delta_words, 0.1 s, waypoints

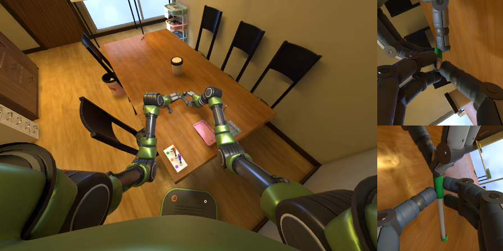R -30 619 632, -73 29 62, 3 -89 45, 5, tips 0 -12 145, 12 10 147, -12 9 146. L -68 607 614, 69 34 64, -54 83 15, 0, tips 0 7 145, 12 -12 147, -12 -4 145. Base. Camera 741, 0 84 54, 100 0 0

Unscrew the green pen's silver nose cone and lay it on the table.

R near 1 tipaway 0 close 5t500515493i500486494m500488495 L left 1 down 3 near 1 tipnear 25 ccw 12 tipright 22t500495498i500506498m500500499 B500500500
